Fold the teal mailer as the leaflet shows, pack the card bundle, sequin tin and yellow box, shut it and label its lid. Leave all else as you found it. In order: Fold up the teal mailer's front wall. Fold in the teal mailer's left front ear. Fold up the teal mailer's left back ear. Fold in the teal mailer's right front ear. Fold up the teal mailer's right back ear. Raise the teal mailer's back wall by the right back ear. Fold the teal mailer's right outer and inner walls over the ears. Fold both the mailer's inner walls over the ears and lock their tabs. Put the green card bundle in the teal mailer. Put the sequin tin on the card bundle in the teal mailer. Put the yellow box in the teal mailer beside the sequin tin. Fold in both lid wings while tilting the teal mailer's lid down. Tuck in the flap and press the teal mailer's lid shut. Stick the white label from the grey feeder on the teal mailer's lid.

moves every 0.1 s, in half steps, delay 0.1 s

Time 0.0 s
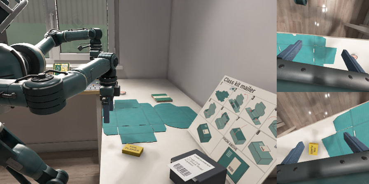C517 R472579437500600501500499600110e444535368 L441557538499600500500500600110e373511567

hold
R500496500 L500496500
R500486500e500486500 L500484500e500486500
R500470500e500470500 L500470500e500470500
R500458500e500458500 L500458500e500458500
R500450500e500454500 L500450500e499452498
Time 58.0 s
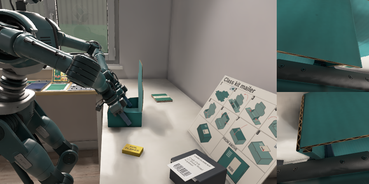C517 R492602472556583503495500600009e459527401 L492604534561579507491499600002e428526589

R498526497
hold
R498524497
R498512497e501498502
R498502497
R498498497
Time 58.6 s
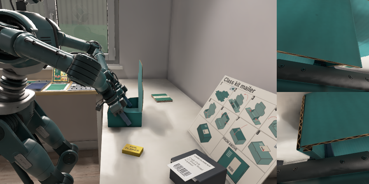C517 R492603472555583503495500600009e460527402 L492604534561579506491499600002e428526589

hold
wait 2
R501502497499498498495
R501502497499498498495
R501504497499498498495
hold
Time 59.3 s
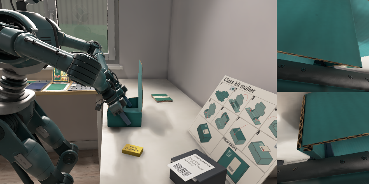C517 R492602472555583503495500600009e460526401 L492604534561579506491499600002e428526589

L495508503497500502522
L488506503497502507500
L480494502497502511500
R503502498 L477470500498502508500
L479446501500502504500
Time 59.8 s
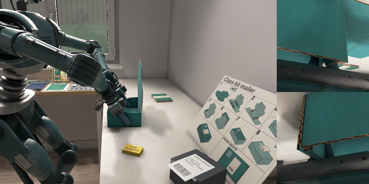C517 R492603472555583504494500600009e460527401 L488602534556583504493500600024e427523591

L478428502e492458521
L477426512497500507476e482450532
L476438530489502513500e464450542
L478458557484504524500
L478478581475504533500
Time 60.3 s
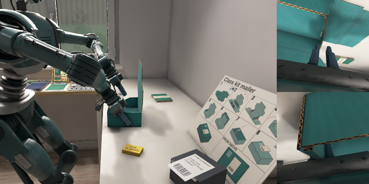C517 R492603472555583504494500600009e460526401 L482585538550587499494505600009e418511602

L484494595471506538500
L493502597470506536500
L501512595470508532500
L504522593471510529500
L508528593472510528500
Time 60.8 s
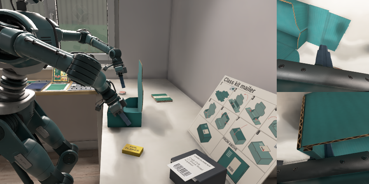C517 R492603472555583504494500600009e460526401 L479585564520594471494531595000e405510610

L512532591473510525500
L511526570478508518500
L506512534489504509500
hold
L500500500
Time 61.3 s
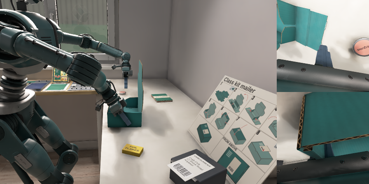C517 R492603472555583504494500600009e460526401 L481590581503588452493548588000e409516607

hold
hold
hold
L497500499
hold
hold
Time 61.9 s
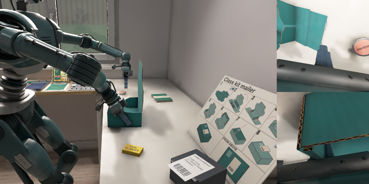C517 R492603472555583504494500600009e460526401 L480590581503588453493547588000e409516607

hold
R500502500503500498500 L499516494
R499502498511500498500 L497534488
R499502498513500499500 L496542486
R499502498513500499500 L497540488500502500500e511512491
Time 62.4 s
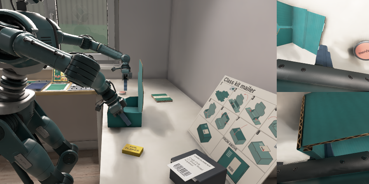C517 R492602471555583508494494600009e458527398 L480596579503588453493547588000e410518606

R499502498513500499500 L496538486
R499502498513500499500 L499534482
L500526469
L502512460
R499502503499498498500 L502492460
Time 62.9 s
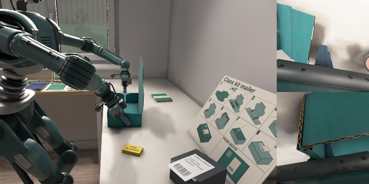C517 R492602471555582515495486599009e456527394 L480604572502588453494547588000e412521604

R499502503495498499500 L501476462500500500540
R499502503492500498500 L502466464500500500540
R499502505492500498500 L501462455497500499540
R499502510495498499500 L503460450497500499540e507476500
R501502509496498498500 L503462450500500500540
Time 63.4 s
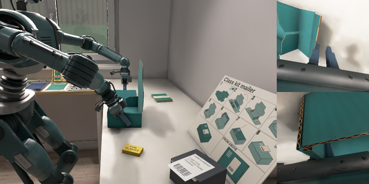C517 R492603470555583507494496600009e458527398 L480595562503588453494547588027e413517605

R501502509495500499500 L502466445500500500533
R499502510493498497500 L502474441
L502484441
L502490445
R499502503 L502492448
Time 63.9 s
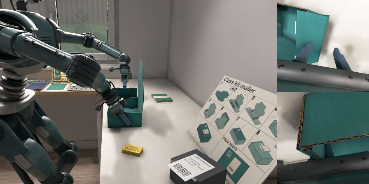C517 R492603471555583504494500600009e459527400 L481588547503588453494547588060e417514603

L502494448
L504500451501500497500e520492486
Re505496509 L504506456501498495480
L505510462501494490500
L507514468502492487500
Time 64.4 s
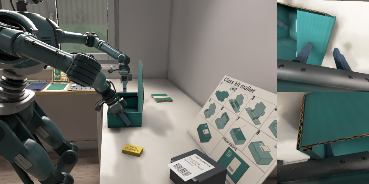C517 R492603471555583504494500600009e460526401 L483589533510588454494547588047e421512599

L505518476506494487500
L505516481509494488500
L505516485513494487500
L506518490519492484500
L505522497524492479500
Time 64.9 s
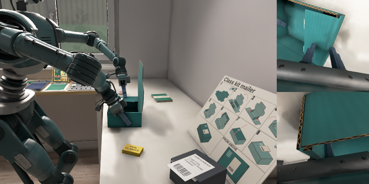C517 R492603471555583504494500600009e460526401 L484592529523591464494538592040e425510596

L505526501531492474492
L507528503535492472500
L508530502534492471500
L509534499529494474500
L509534499524498479500
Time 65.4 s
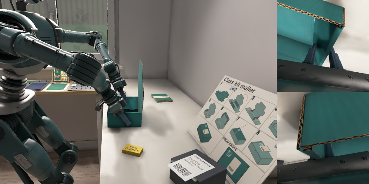C517 R492603471555583503494500600009e460526401 L486598530547588495493510599033e430513590

L506530499521500485500
L504526500516500488500
L504514502505500492500e505506492
L501504506495500499490e493500509
L501496509491500501490e487498517
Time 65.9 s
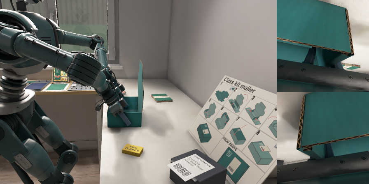C517 R492603471555583503494500600009e460526401 L487602530556583503494500600032e432517587

L501494509493500500490
R501502502499500498500 L502492503500500500490
L501492502505500501490
L501494502505500501490
L499498498504500500490
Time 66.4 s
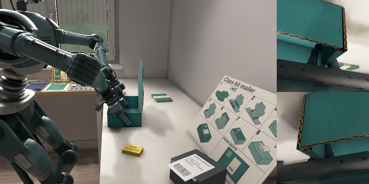C517 R492602472555583504494499600009e460526401 L487601532555583503493501600019e431515588

L501500497502502499491
L500500496
hold
hold
L500498496505502501495
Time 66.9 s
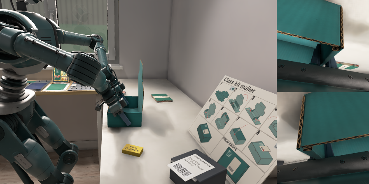C517 R492603471555583504495499600009e460526401 L487601532555583504493500600013e431515588

L500498496507502500500
L500498496498502501500
L500500496488502500500
L499498494481502500497
L499496494481502500505
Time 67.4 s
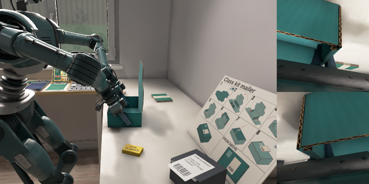C517 R492602472555583503495500600009e460526401 L487601533556583502493502600010e430516590

L499494491487502501500
L500496493496504500500
L500496493503504501500
L499496494505502501500
L499496494503502501500
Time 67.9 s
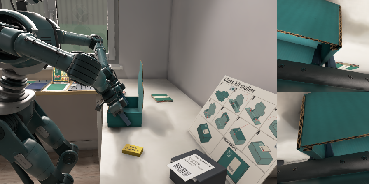C517 R492602471555583504495499600009e460526401 L487601533555583504493500600010e431516589

hold
hold
L500508496e502502496
L500516496e503508493
L500520496e503510493
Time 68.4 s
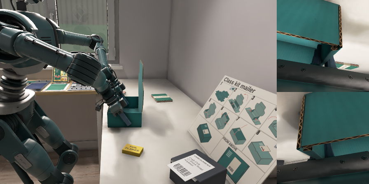C517 R492603471555583503495500600009e460526401 L487601533555583504494499600010e432516588

L500530496
L500538496
L500538496
L500530496
L498528497
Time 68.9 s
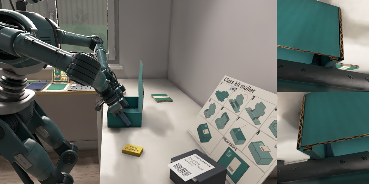C517 R492603471555583503495500600009e460526401 L488604533556583505494498600010e432518587

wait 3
L498524497
L500514496
L500502496
L500500496
hold
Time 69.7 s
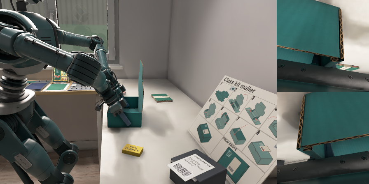C517 R492603471555583503495500600009e460526401 L488604533555583505494499600009e432518587

hold
R498502501499498498515 L500500496497502499515
R496500500 L497496495
R490484499499500498500 L492482495
R485464498 L488464503e495472512
R480438498 L483440503
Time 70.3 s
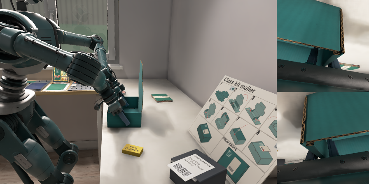C517 R490599471556583503495500600024e460525400 L486599532556583503495500600024e431515589

R476424495500500500500 L477426504501502502500
R473430481500500507500 L467430510504512507500
R468442466499500514500e488458460 L458444520507522512540
R461460446498502524500e477460442 L448464531510536517540
R457474432498502532500e466464434 L440476540515546521540
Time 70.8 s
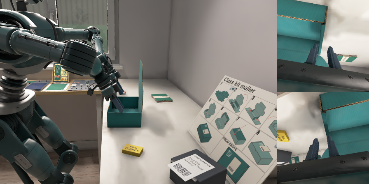C517 R481582463547588502495500600024e457514389 L476583536549587498511496599036e423501598

R455482424498500536500e454468427 L438482544517550525540e444464543
R454482423498500536500e448474428 L438484544515552526540e440490540
R454482423500500535500e443478431 L436486545515554526540e441496537
R454482423498500536500e440480438 L436486545517554525540e449490528
R455484420498502536500e440484445 L437484542517554525538e457496521
